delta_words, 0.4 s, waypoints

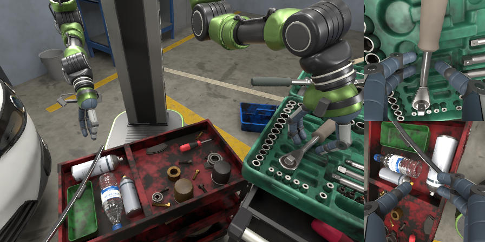R -311 506 520, 1 88 -47, -63 37 68, 37, tips 0 -28 145, 12 27 146, -12 27 146. L 274 344 322, 6 100 4, 61 0 -79, 27, tips 0 25 145, 12 -20 147, -12 -20 146. Camera 1205, -1 66 75, 100 1 0

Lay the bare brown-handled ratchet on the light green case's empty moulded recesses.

R right 0 open 1t500500500i500500500m500500500 L left 1 up 27 away 3 ccw 1 close 3t500497501i500499500m500500500
